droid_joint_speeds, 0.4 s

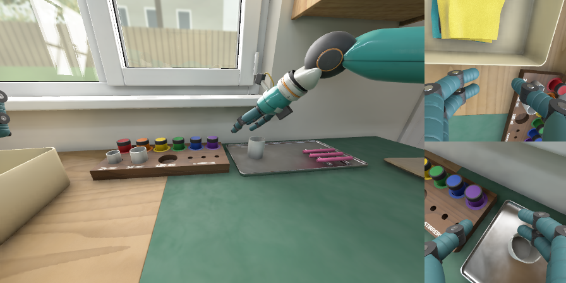R joints 55 64 -44 106 60 -52 114, 586 -201 114, 62 35 -70, 49 -87 0, 59, tips 0 -39 146, 12 37 147, -12 38 147. L joints 103 81 -91 117 -85 72 57, 446 264 164, 18 -1 -98, 98 0 18, 42, tips 0 30 145, 12 -29 147, -12 -29 147. Torso joints 480. Base. Head -12 22. Camera 199 -19 233, 91 -19 -37, -21 -98 0

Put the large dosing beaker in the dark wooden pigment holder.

[-0.15, 0.19, 0.08, -0.08, 0.24, 0.18, -0.28, 0.53, 0.000, 0.000, 0.000, 0.000, 0.000, 0.000, 0.000, 0.000, 0.000, 0.00, 0.00, 0.00, 0.00, 0.00, 0.00, 0.00, 0.67, 0.000, 0.000, 0.000, 0.000, 0.000, 0.000, 0.000, 0.000, 0.000, 0.000, 0.000, 0.000, 0.000, 0.00, 0.00]
